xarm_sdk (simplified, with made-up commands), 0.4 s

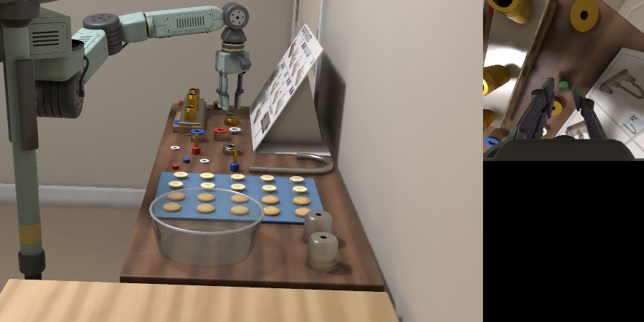R 815 147 47, 0 0 -100, 99 -13 0, 32. Base. Camera -377 -1419 558, 59 74 -33, 79 -61 5
arm.set_servo_cartesian([815.2, 146.7, 47.0, 180.0, -0.1, 82.3])
arm.set_gripper_position(229)
base.move(0.0, 0.0, 0.0)

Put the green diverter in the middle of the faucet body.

arm.set_servo_cartesian([815.1, 146.6, 26.3, 180.0, -0.1, 82.4])
